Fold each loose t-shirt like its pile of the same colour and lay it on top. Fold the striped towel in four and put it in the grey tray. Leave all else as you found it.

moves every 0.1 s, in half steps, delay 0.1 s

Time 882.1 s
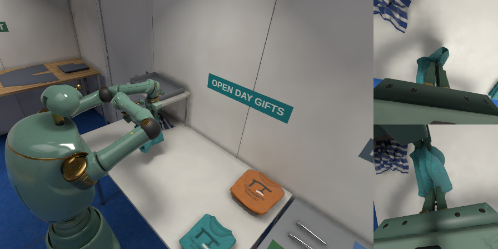C534 R441682505532589531569500428006e468634431 L461683525504600505570500428005e390648532

R500464500e491458491 L500468500e501470478
R502478500e491470493 L500480502e502482484
R502492500498500500500 L502492502500500500500
hold
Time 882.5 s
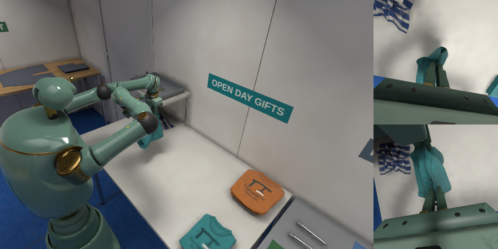C534 R441676505532590531569500428006e466625429 L461677525504600504570500428005e390642527

L500498500
hold
hold
hold
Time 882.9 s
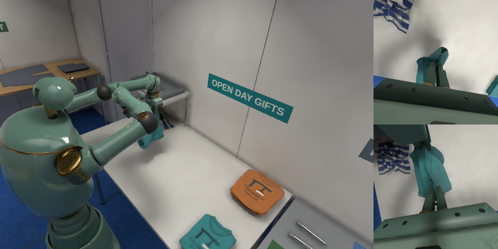C534 R442676505531590530569500428006e466625429 L462678525504600504570500428005e390642527

hold
hold
hold
hold
